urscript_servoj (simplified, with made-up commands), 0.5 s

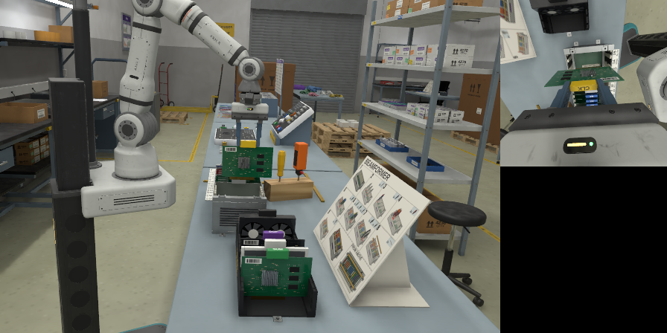R joints 40 3 123 -1 53 -105, 352 -245 289, 0 -1 -100, -91 42 0, 49. Torso joints 594. Base. Camera -250 -1379 549, 46 85 -26, 88 -46 5
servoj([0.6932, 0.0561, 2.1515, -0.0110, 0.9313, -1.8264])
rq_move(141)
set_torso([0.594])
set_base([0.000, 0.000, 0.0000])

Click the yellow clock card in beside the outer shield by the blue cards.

servoj([0.4849, 0.0258, 2.2840, -0.0035, 0.8328, -1.6225])
rq_move(163)
